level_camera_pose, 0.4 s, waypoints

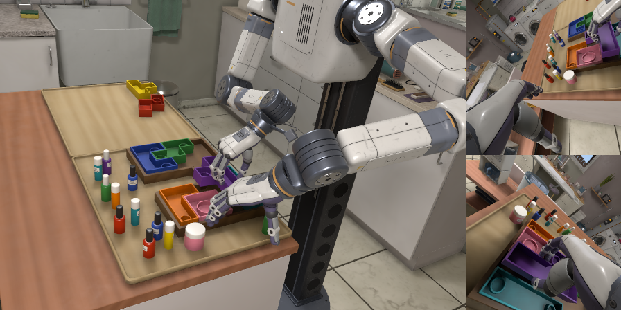R 67 624 977, -8 100 1, -87 -7 -49, 41, tips 16 18 124, 24 74 125, 6 74 125, -10 43 56, -22 42 51. L 87 517 646, 0 100 0, 89 0 -47, 96, tips 15 12 123, 21 -106 124, 4 -106 125, -13 -107 122, -28 -104 102. Base. Camera 715, 6 49 87, 99 -12 0
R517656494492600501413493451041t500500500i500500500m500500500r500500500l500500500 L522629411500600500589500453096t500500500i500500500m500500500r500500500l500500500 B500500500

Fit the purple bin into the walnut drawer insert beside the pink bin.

R517658495491600503413493451027t502529492i499485497m499484495r499500500l501499501
